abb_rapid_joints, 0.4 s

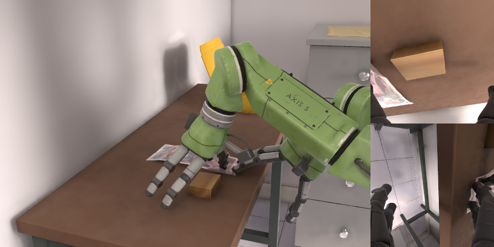R joints -44 -20 56 65 4 -78 51, 503 111 746, 60 19 -78, 74 23 63, 126, tips 19 -74 146, 18 74 147, -18 74 147, -18 -74 147. L joints 4 2 35 81 35 -119 -50, 593 259 793, 36 12 -92, -12 99 8, 126, tips 18 101 127, 18 -103 128, -18 -103 128, -18 100 130. Torso joints 607. Base. Camera 138 773 1175, 62 -70 -35, -76 -65 -3
T_ROB_R: MoveAbsJ [-43.9,-19.9,55.8,65.0,4.2,-78.2,50.9], vmax, fine, tool0;
T_ROB_R: g_MoveTo 126.1;
T_ROB_R: Set_thumb [18.7,-74.4,146.4];
T_ROB_R: Set_index [18.4,74.0,146.8];
T_ROB_R: Set_middle [-18.4,73.6,146.6];
T_ROB_R: Set_ring [-18.4,-74.2,146.5];
T_ROB_L: MoveAbsJ [4.2,2.0,35.2,81.2,34.7,-118.8,-49.6], vmax, fine, tool0;
T_ROB_L: g_MoveTo 126.1;
T_ROB_L: Set_thumb [18.4,101.3,127.0];
T_ROB_L: Set_index [18.4,-102.5,128.5];
T_ROB_L: Set_middle [-18.4,-102.9,128.5];
T_ROB_L: Set_ring [-18.4,100.3,129.9];
Set_torso [606.9];
Set_base [0.0,0.0,0.0];

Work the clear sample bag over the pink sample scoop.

T_ROB_R: MoveAbsJ [-43.8,-19.5,55.8,64.4,4.8,-78.8,50.8], vmax, fine, tool0;
T_ROB_R: g_MoveTo 117.3;
T_ROB_R: Set_thumb [17.9,-74.1,146.5];
T_ROB_R: Set_index [18.4,67.9,149.0];
T_ROB_R: Set_middle [-18.4,69.7,148.6];
T_ROB_R: Set_ring [-18.4,-73.6,146.5];
T_ROB_L: MoveAbsJ [4.2,2.0,35.1,81.2,34.6,-118.7,-49.5], vmax, fine, tool0;
T_ROB_L: Set_thumb [18.4,101.9,126.4];
T_ROB_L: Set_index [18.4,-102.7,128.0];
T_ROB_L: Set_middle [-18.4,-102.8,128.6];
T_ROB_L: Set_ring [-18.4,102.2,128.2];
Set_base [0.0,0.1,0.0];
